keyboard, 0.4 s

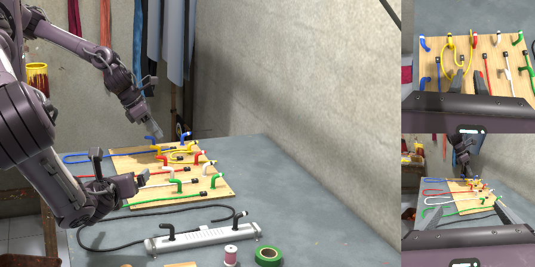R -168 546 1034, 12 24 96, 96 -28 -5, 110. L -113 596 1437, 57 82 3, 12 -5 -99, 22. Base. Camera 1466, 1 38 92, 100 -3 0

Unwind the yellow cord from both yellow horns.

L> d10 f44 s4 i2 q2
